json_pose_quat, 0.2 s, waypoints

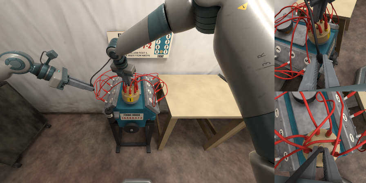R 649 62 210, 34 -12 -93, -40 -92 -2, 14. L 542 261 257, 36 -61 -71, -86 -50 -1, 14. Base. Head 0 40. Camera 134 4 573, 77 0 -64, 0 -100 0
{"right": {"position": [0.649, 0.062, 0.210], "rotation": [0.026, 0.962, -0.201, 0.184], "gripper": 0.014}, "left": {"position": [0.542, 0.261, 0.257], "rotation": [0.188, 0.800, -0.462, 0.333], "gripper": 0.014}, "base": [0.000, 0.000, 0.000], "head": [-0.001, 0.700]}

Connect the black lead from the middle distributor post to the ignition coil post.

{"right": {"position": [0.657, 0.056, 0.204], "rotation": [0.033, 0.959, -0.206, 0.193], "gripper": 0.000}, "left": {"position": [0.546, 0.260, 0.257], "gripper": 0.000}, "head": [0.000, 0.699]}
